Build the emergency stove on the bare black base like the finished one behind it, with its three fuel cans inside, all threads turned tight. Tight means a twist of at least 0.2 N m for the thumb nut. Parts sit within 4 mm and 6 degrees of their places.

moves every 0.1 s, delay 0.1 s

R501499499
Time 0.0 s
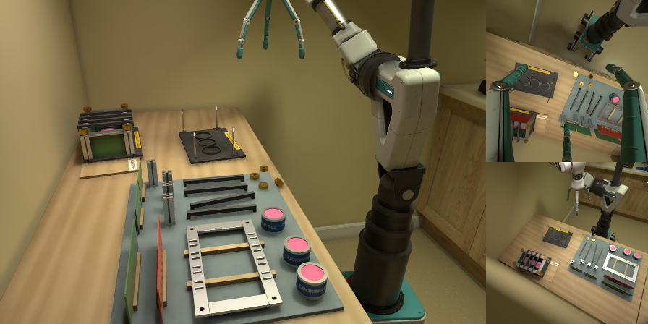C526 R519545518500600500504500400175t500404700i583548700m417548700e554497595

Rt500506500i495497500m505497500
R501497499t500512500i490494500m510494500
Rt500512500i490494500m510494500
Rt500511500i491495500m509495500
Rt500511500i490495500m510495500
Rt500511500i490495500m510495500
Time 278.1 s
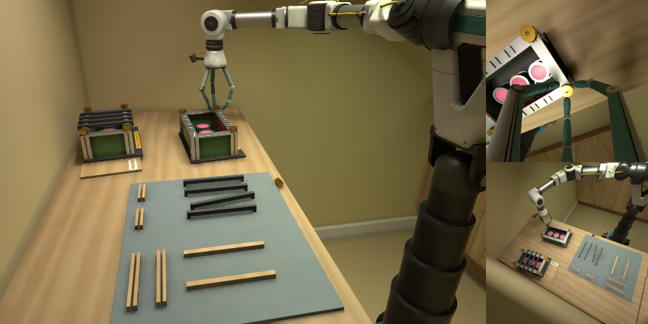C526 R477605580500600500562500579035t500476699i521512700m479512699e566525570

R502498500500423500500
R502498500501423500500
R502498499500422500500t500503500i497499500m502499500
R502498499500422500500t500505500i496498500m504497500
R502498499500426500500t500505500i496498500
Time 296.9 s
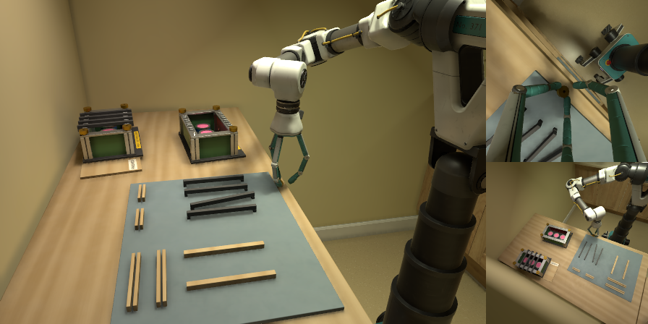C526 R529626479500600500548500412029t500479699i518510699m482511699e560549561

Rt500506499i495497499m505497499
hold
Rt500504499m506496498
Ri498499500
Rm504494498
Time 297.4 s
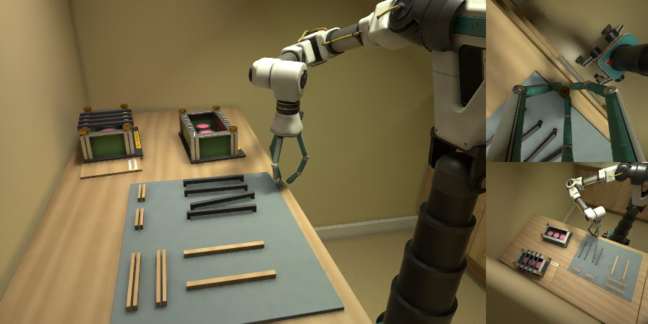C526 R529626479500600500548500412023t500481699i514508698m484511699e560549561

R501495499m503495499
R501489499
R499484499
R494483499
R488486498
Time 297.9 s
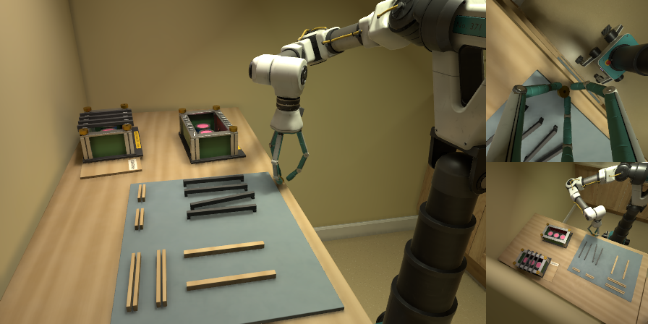C526 R529623479500600500548500412023t500481699i513507698m483511699e560548562

R483492498
R482497498
R483501498
R487504498
R492506499
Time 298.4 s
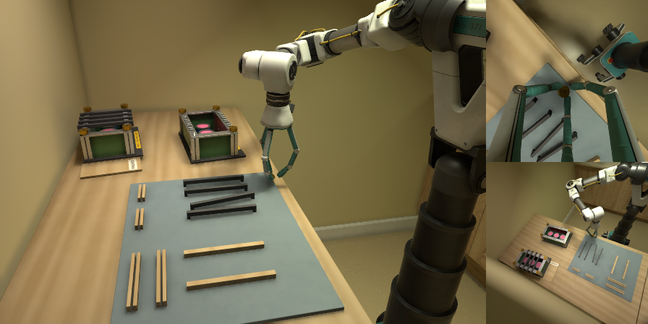C526 R521622479500600500548500412023t500481699i513507698m483511699e557550559

R497507499
R500507499
R501506499t500502499m502497499
Rt500500499m500500501
Rt500499500i501501500m499501500
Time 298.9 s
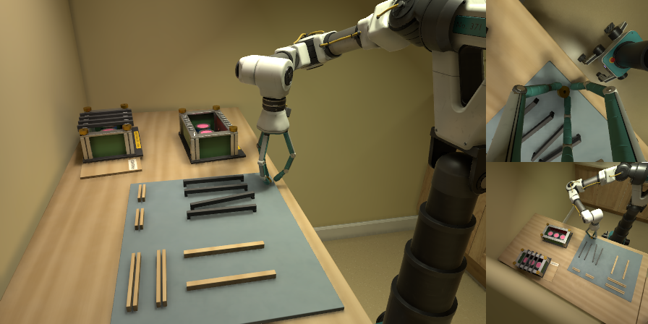C526 R520624479500600500548500412024t500481699i513507698m483511699e557551559

Rt500498500i502501500m498501500
Rt500497500i503502500m498501499
Rt500497500i503502500m497501500
Rt500493501i508505501m494503500
Ri508504501m495502500
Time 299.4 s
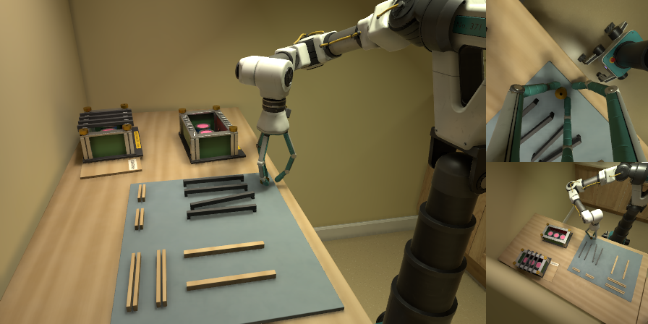C526 R520625479500600500548500412033t500476699i517510698m479513699e557551559

Ri507504501
Rt500499500
hold
hold
R501489499
R501480499500497500500t500502500i499499500m501499500
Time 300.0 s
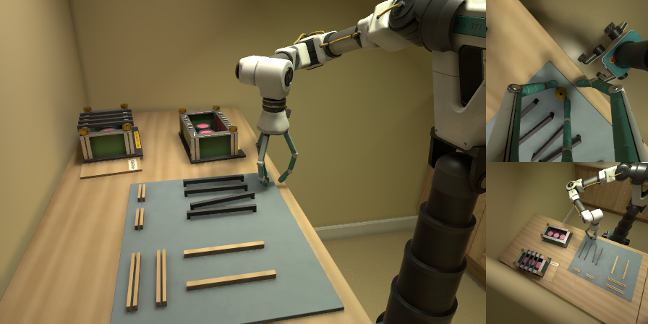C526 R520624479500600500548500412043t500472700i524514699m476515699e557551559

R501476499500481500500t500505499i495497499m505497499
R501479499500463500500t500501500i499499500m501499500
R500484500500446500500
R500487499500437500500i502501501
R499488499500433500500
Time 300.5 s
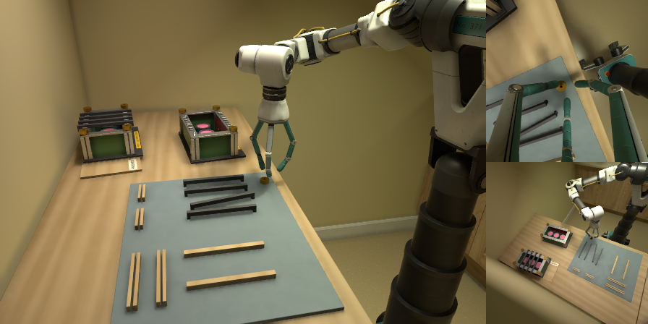C526 R520617479500600500580500440039t500474700i523513699m478513699e556548559

R499489499500431500500
R498489499500431500500
R498490499500431500500
R497492499500432500500
R496495499500435500500
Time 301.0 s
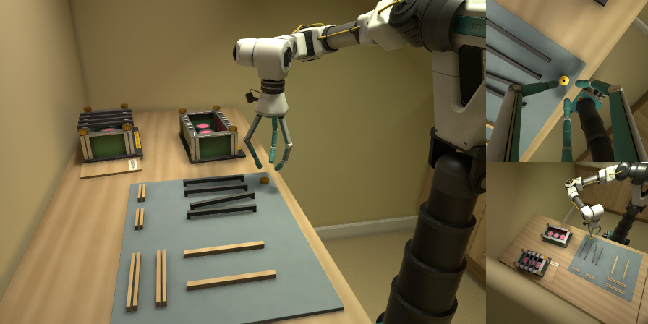C526 R519613478500600500591500542040t500473700i523513700m477513699e554545559

R497503499500450500500
R498509499500468501500
R500509499500484501500
hold
hold
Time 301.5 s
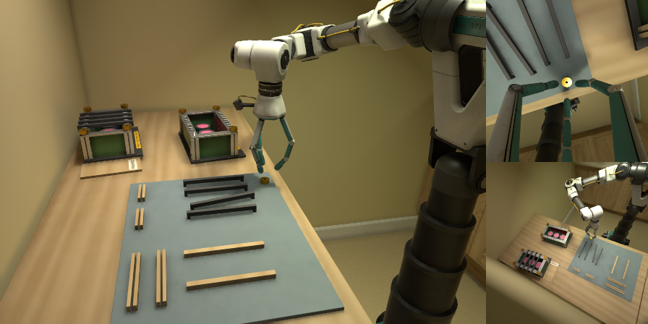C526 R517615478500600500561500579040t500473700i523513700m477513699e554545559

hold
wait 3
R499506499500492500500
R497513499500485500500
R497519499500484500500
R498520499500489500500t500503500i497499500m502499500
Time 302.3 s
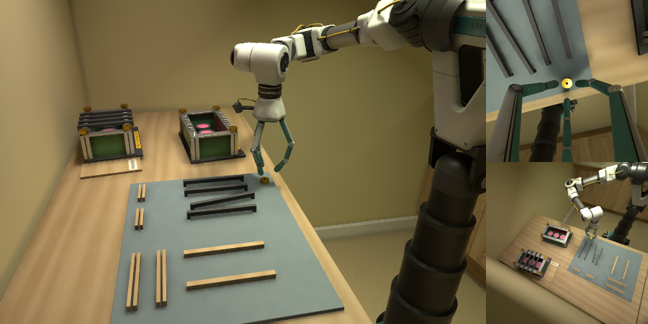C526 R517618478500600500553500585040t500473700i523513700m477513699e554546559

R500519499500494500500t500506500i495498500m504498500
R501517499i495498500
R501511499t500506500i496497500m503498500
Rt500505500i496497500m503498500
R501501500t500505500i496497500m503498500
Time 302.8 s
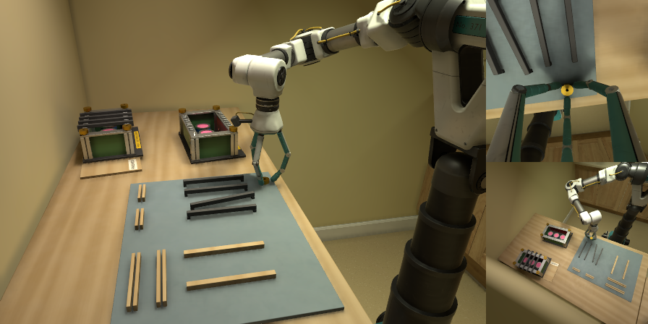C526 R516625478500600500547500588028t500481700i518510700m481511699e554548558

Rt500506500i495498500m503498501
Rt500501500i499500500m503498501
Rt500503499i497498499m503498499
Rt500506497i492494496m508495496
Rt500510496i487492495m512493495
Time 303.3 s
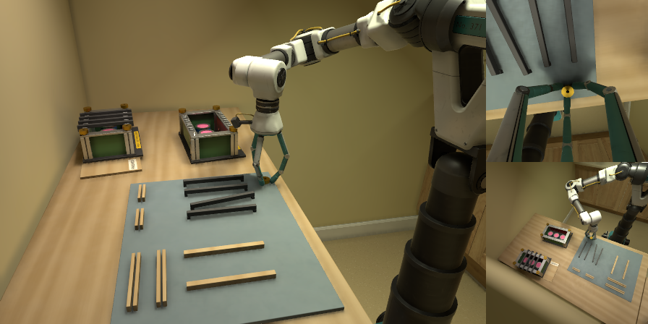C526 R516625479500600500547500588023t500484700i516509700m483510700e554548558

R501494499t500508497i489494496m510494496
R500484500t500507498i490495497
R493471504500495500500
R483458512501486500500
R470453521501471500500
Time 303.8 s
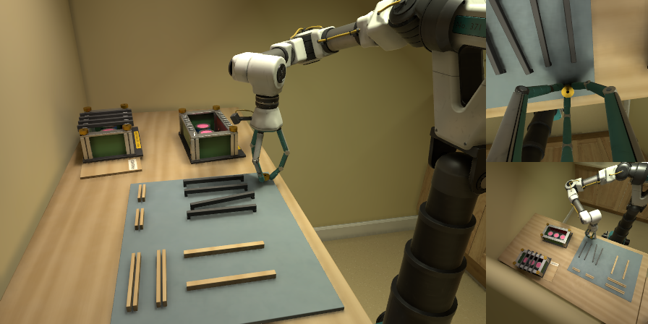C526 R516622479500600500546500589021t500485699i515508699m484510699e554547559

R459455529500454500500
R452462534500441500500
R449469536500434500500t500508498i488493496m512493496
R447475538500432500500t500510497i486492495m514492495
R446479538500432501500
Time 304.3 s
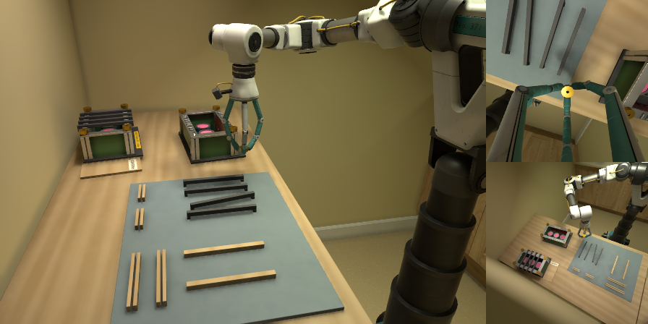C526 R497604492501600500475500597020t500485699i514508699m484510699e552538560

R446482539500433501500i486493495
R446483539500433501500
R447485538500437501500
R450489535501449501500
R457496531501464501500
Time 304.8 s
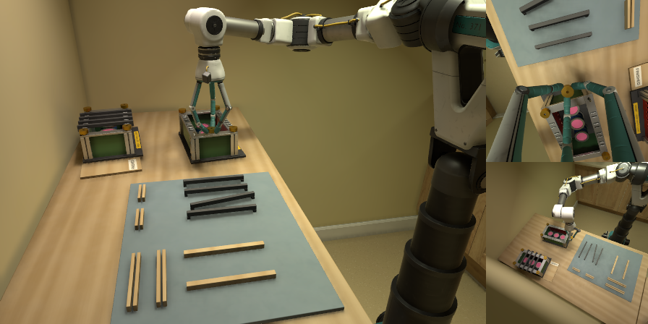C526 R473597509501600499407501537020t500485699i514508699m484510699e547537556

R471505521501480501500
R484510512t500509498i487494496
R494509504t500507498i488495496m512493496
R499504501t500506498i490495497m510494496
Ri490495497
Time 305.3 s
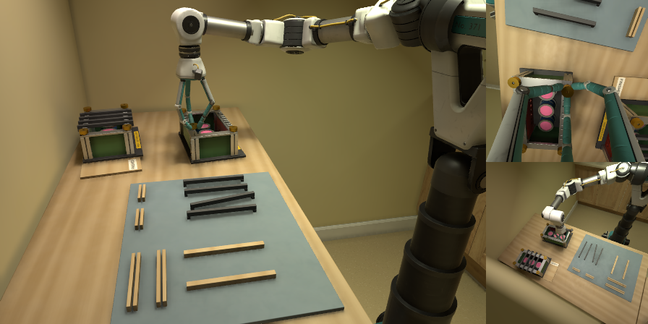C526 R463600516500600500401500514020t500485699i514509699m484510699e544538554

hold
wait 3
R502498499
R503499498
R504501498
R504503498
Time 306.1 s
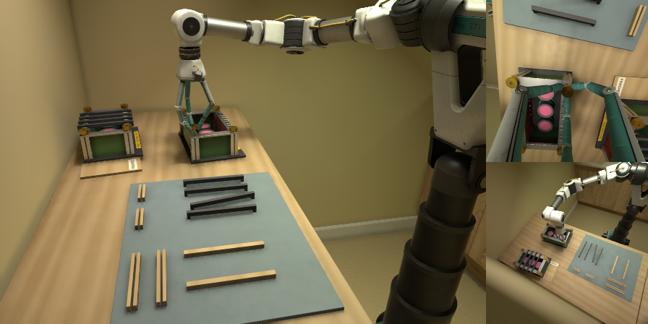C526 R463600516500600500401500514021t500485699i514509699m484510699e544538554

R503504499
R502505499
R501505499
R501505499
R501505499m511495497
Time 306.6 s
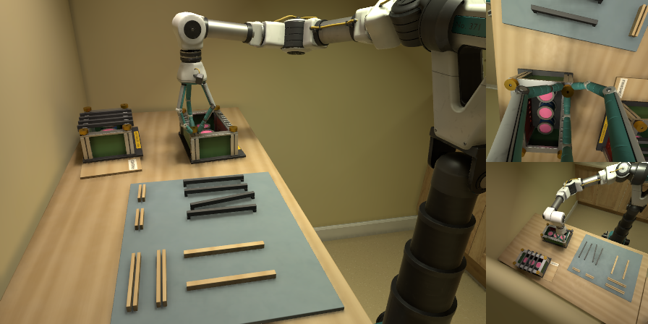C526 R464602516500600500401500514021t500485699i514509699m484510699e544539554

hold
hold
hold
R501499499500523500500
R500499499500547500500
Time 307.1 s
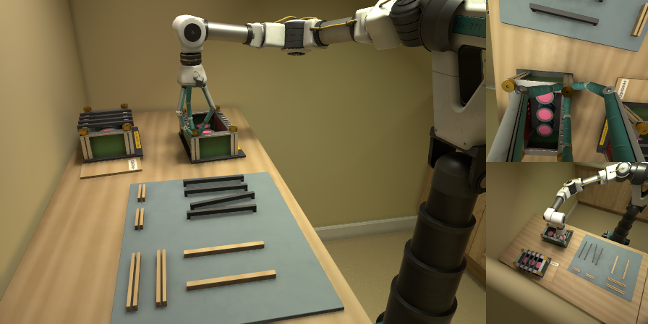C526 R464604516500600500401500515021t500485699i514508699m484510699e544539554

R500499499500565500500
R500499499500572500500i488497496m510493496
R500499499500573500500
R500499499500574500500
R500499499500574500500
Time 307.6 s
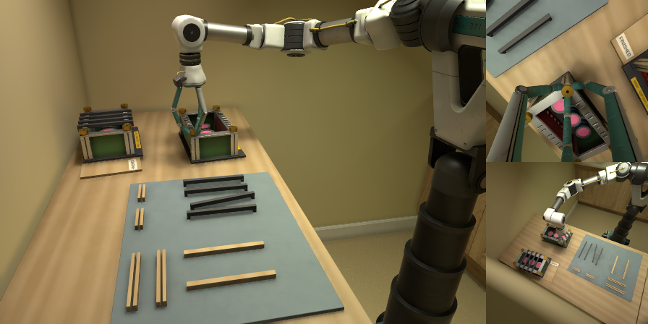C526 R463604516500600500452500588020t500485699i515508699m485510699e544541553

R500499500500574500500
R500499500500574500500
R500499501500575500500i488497496m511493495
R500499501500575500500
R501499501501574500500t500506499i489497497m511493496
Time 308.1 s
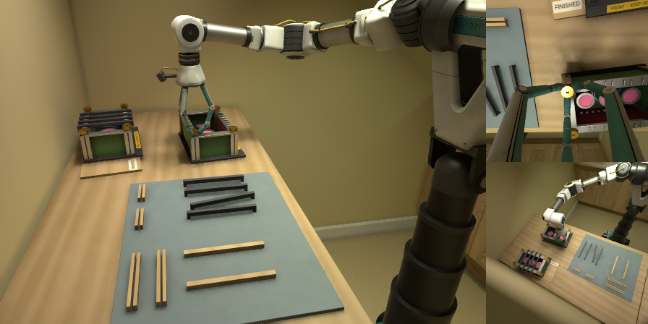C526 R463604516500600500553500585020t500485699i514508699m484510699e544542553

R501499501501574500500
R502499501500574500500
R502499501500574500500
R502499501500574500500
R502499500500574500500
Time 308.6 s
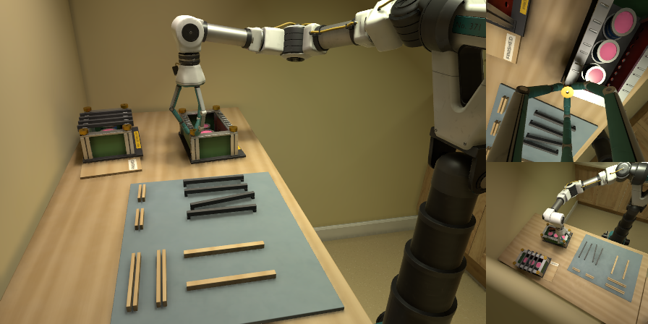C526 R463604517500600500600500505021t500485699i514508699m483510699e544544552

R503499500500575500500
R503499500500575500500
R503499500500575500500
R503499499500574500500
R503499499500574500500
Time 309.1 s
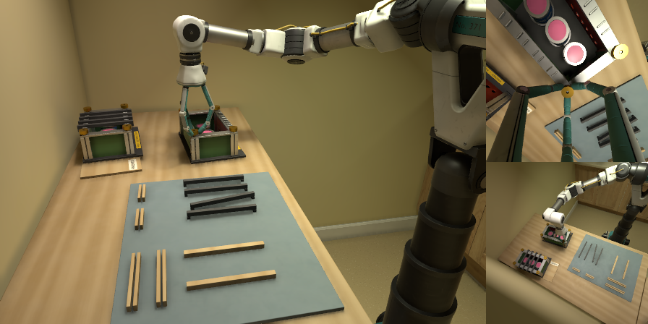C526 R463604517500600500553500415021t500486699i514509699m484510699e545546552

R503499499500574500500e499511495
R502499498500574499500
R502499498500574499500
R502499498500571500500t500504499i492498498m509494497
R502499499500551500500t500501499i497499499m503498499
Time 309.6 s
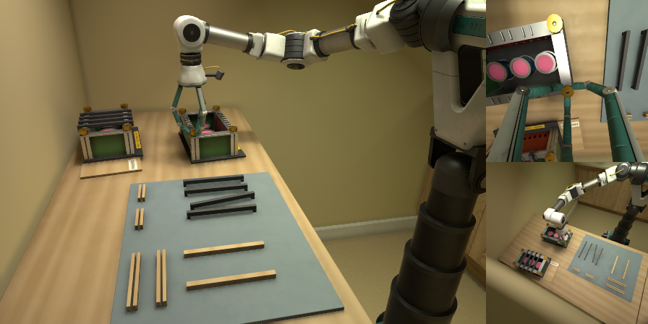C526 R464604516500600500452500412021t500485699i514509699m484510699e545550551

R501499499500528500500t500499500i500501500m499500500
Rt500499500i501501500m499501500
Rt500498500i501501500m498501500
Rt500497500i501502500m498501500
Rt500493500i504503500m495502500
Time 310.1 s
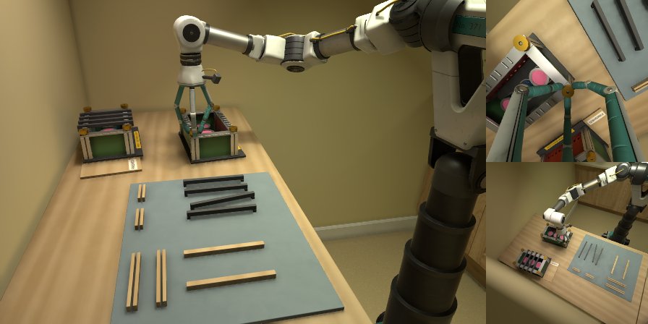C526 R464604516501600500418500442025t500483699i517509700m482512699e545551550

Rt500493500i504503500
R502498499m498500500
hold
R502498499500496500500
R501498499500476500500
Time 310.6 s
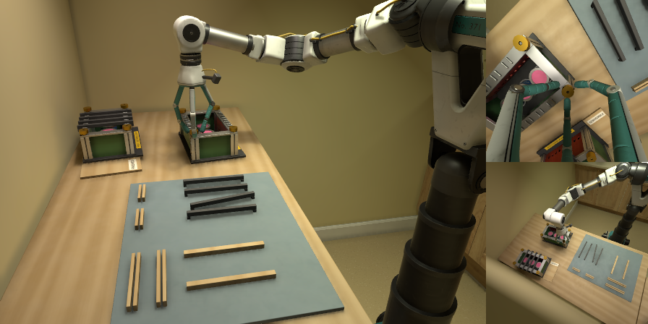C526 R464604516500600500418500442036t500476699i521513700m479513699e545551550

R501498499500452501500m500499501
R500498499500434501500
R500498499500426501500
R501498499500423500500
R501498499500422500500
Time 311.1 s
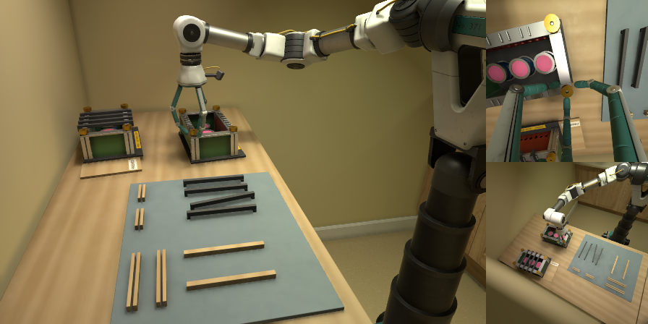C526 R464604516500600500469500405036t500476699i521513700m478512700e545548551

R500498499500422500500
R500498500500422500500
R501498500500423500500
R501498499500423501500
R501498499500422501500
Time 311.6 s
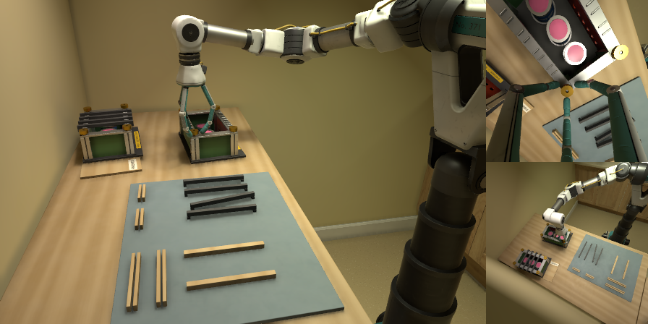C526 R463604516501600500579499439036t500476699i521513700m479512700e544544552

R501498499500422501500
R502498499500422500500
R502499499500422500500
R501499499500422500500
R501499499500423500500
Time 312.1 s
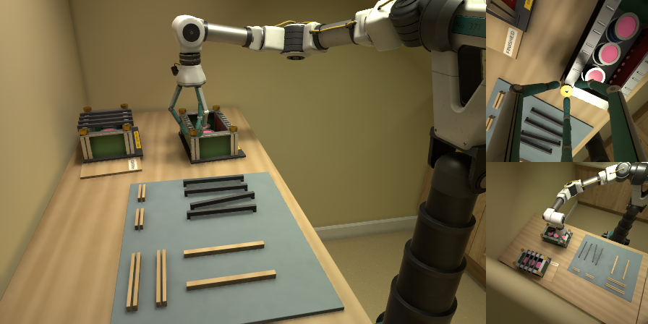C526 R463604516500600500594500534036t500476699i521513700m479512700e544542553

R502499499500423500500e500500500
R502498499500422500500
R502498499500422500500
R501498499500422500500
R501498499500422500500
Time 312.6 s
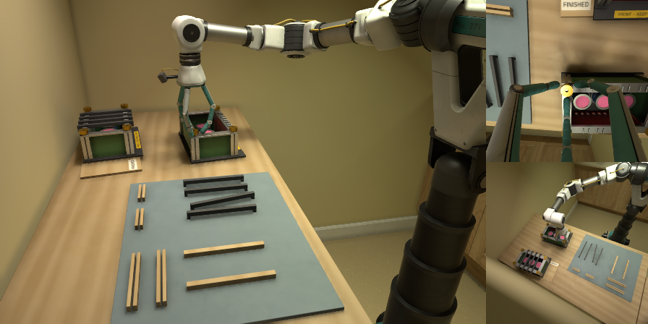C526 R463604516500600500511500599036t500476699i521513700m479512700e544541553

R501499500500422500500
R501498500500423500500
R502498499500423500500t500502500i498498500m503499500
R502498499500423500500t500505500i496497500m505497500
R502499499500426500500i496497500m505497500
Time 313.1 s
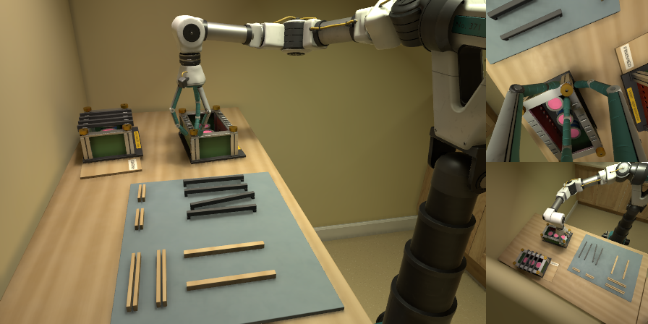C526 R463604516500600500410500544033t500477699i520512700m480511700e544539554

R501499500500447500500t500505500i495497500m505497500
R501498499500471500500t500505500i495497500m505497500
R501498499500489500500t500505500i495497500m505497500
Rt500502500i497498499m503499499
Rt500506498i492495497m509496497
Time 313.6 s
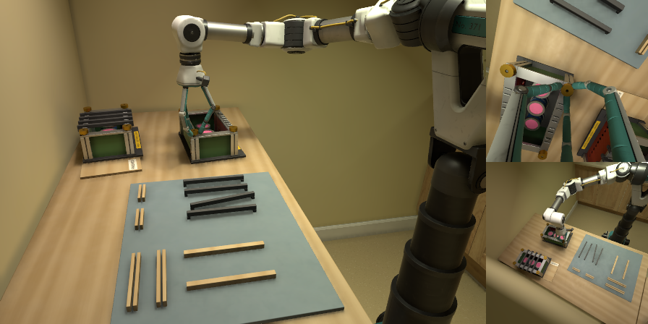C526 R463604516500600500401500488023t500482700i516510700m485508700e544538554

Rt500510496i487492494m514493494
R501499499500513500500t500508497i490493496m511495496
R501498499500537500500
R501498499500559500500
R501498498500571500500
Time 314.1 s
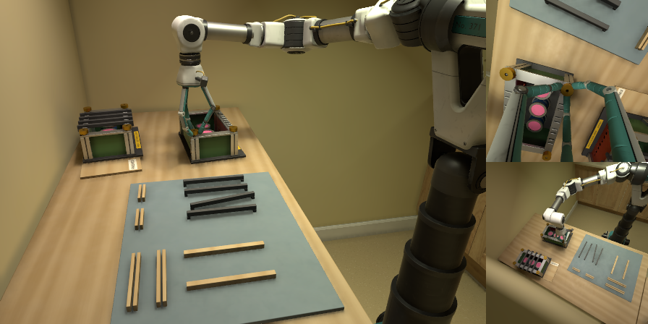C526 R463604516500600500401500510021t500482699i515508700m486508700e544539554

R501498498500576500500
R501498499500577500500
R501498499500578500500t500509497i488494495m512494495
R501498499500578500500t500511497i486493495m513493495
R501498499500578500500i485493495m514492495
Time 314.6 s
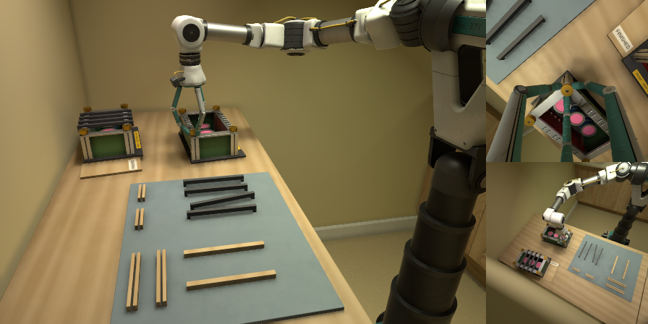C526 R463604516501600500463500593021t500482699i515508699m486508699e544540554

R501498499501578500500
R501498499501578500500i486492495
R501498499501578500500e499508497
R501498500501578500500
R501498500500578500500
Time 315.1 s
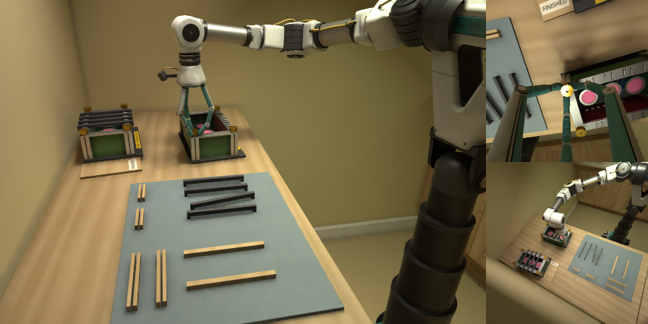C526 R463604516501600500558500581021t500483699i515509699m486507700e544541553

R501498500500578500500t500507498i491494497m511496496
R501498500501577500500
R501498500501577500500
R502498500501578500500i489494496m511494496
R502498500501578500500t500508497i487493495m512492495
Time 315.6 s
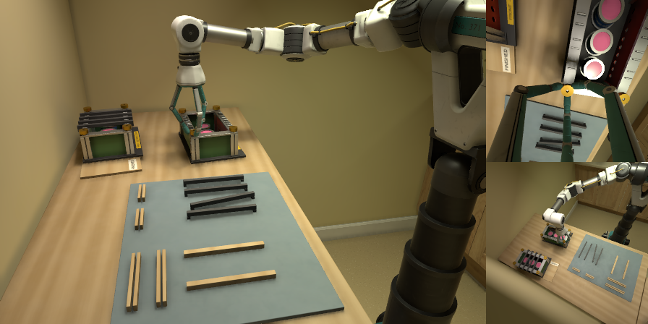C526 R463604516501600500599499484021t500483699i515509700m486509700e544544552

R502498500500578500500t500510497i486492495m514491495
R502498499500578500500m515491494
R502498499500578500500t500510497i486492495e500510496
R502498499501578500500i485492495
R502498499501578500500m514491495
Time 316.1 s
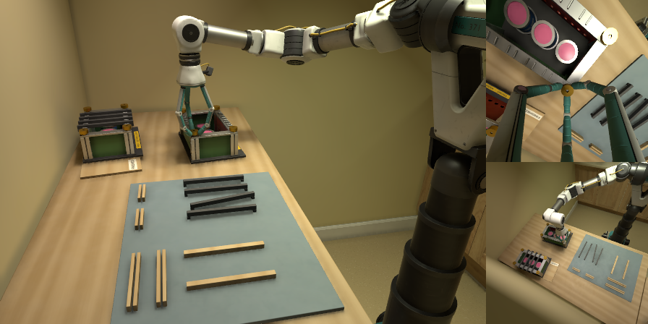C526 R463604516500600500518500402021t500483699i515508700m486508699e544547551

R502498499500578500500
R502498499500577500500
R502498499500564500500t500505499i493496498m507496498
R502498499500541500500t500501500i500499500m500501500
Rt500499500i501500500m499501500
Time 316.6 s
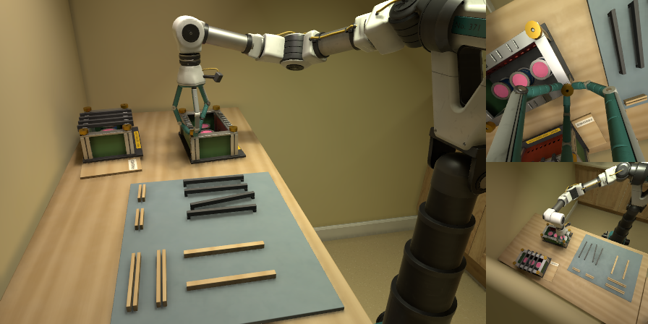C526 R463604516500600500429500430021t500483699i515509700m486508700e544550550

Rt500498500i501501500m499501500
Rt500498500i502501500m498500500
Rt500497500i502502500m498501500
Rt500496500i504503500m495503500
hold
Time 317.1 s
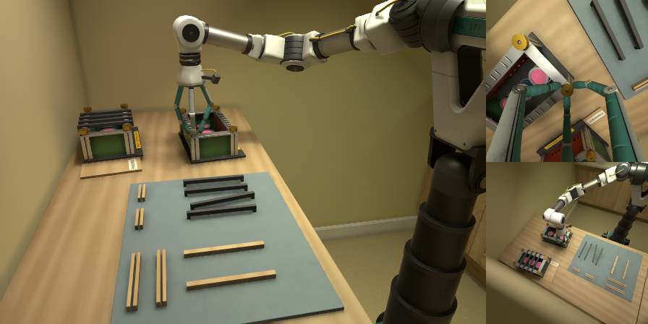C526 R463604516500600500418500443027t500480699i518510700m483510700e544551550

Rt500498500
Rt500499500
R501499499500487500500
R501498499500463500500
R501498499500441500500
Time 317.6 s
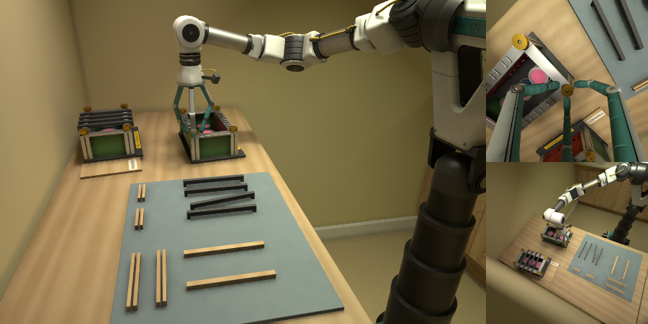C526 R463604516500600500420500440036t500476699i521512700m479512700e544550550

R502498499500429500500
R502499500500424500500
R502498500500423500500
R501499499500423500500
R501498499500423500500e500497501
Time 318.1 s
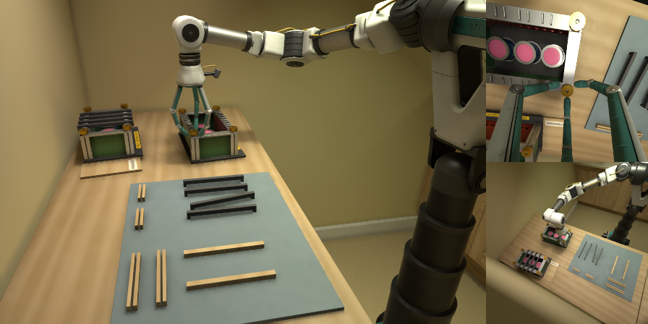C526 R463604516501600500502500400036t500476699i521512700m479513700e544547551

R501498499500422500500
R502499499500422500500
R502499499499422500500
R501498499499422500500
R501498500499423501500
